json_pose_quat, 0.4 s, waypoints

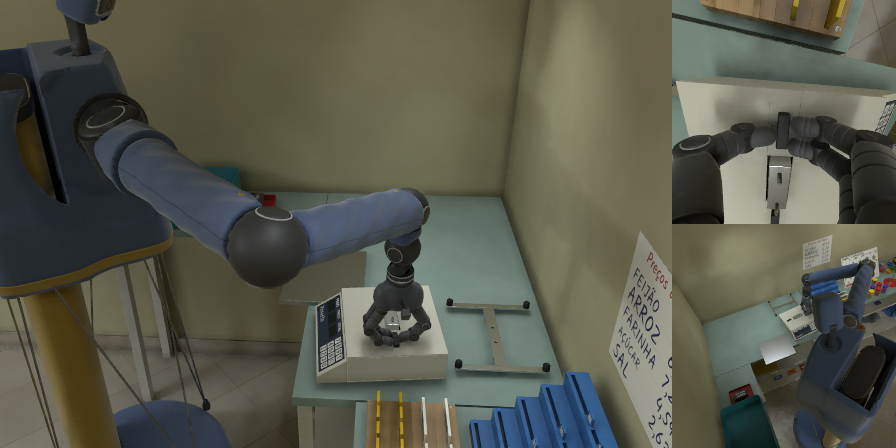R 556 -583 88, 0 6 -100, -92 40 2, 13, tips 0 -20 158, 15 16 157, -15 15 161. Base. Camera -79 -1553 1048, 39 78 -49, 89 -45 -1
{"arm": {"position": [0.556, -0.583, 0.088], "rotation": [0.019, -0.548, 0.836, 0.025], "gripper": 0.013, "thumb": [0.000, -0.020, 0.158], "index": [0.015, 0.016, 0.157], "middle": [-0.015, 0.015, 0.161]}, "base": [0.000, 0.000, 0.000]}

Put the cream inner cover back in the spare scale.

{"arm": {"position": [0.555, -0.583, 0.087], "rotation": [0.020, -0.548, 0.836, 0.025], "gripper": 0.028, "thumb": [0.000, -0.027, 0.158], "index": [0.015, 0.024, 0.159], "middle": [-0.015, 0.024, 0.160]}}
